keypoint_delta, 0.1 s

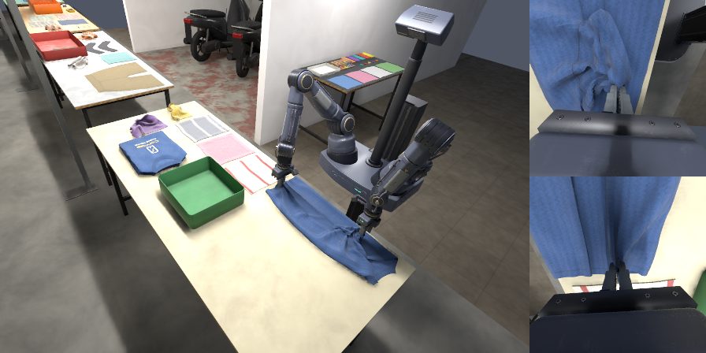R 159 995 1123, 0 100 0, -77 0 -64, 5. L 512 984 828, 0 100 0, 77 0 64, 4. Base. Camera 1045, 5 64 76, 100 -8 0

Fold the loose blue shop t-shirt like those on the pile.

R500496499496500497503500503 L499495499497500498504500504 B500500500
